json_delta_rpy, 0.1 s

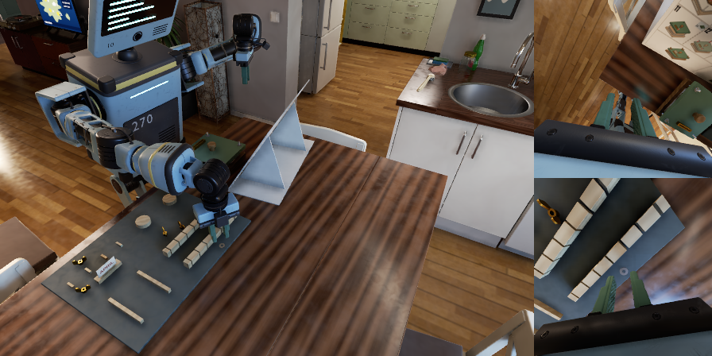R 645 -258 53, 0 1 -100, 47 88 0, 25. L 288 333 218, 1 -1 -100, 44 -90 1, 29. Base. Camera 1129 -713 780, -45 64 -63, 82 57 0

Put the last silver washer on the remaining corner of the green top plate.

{}
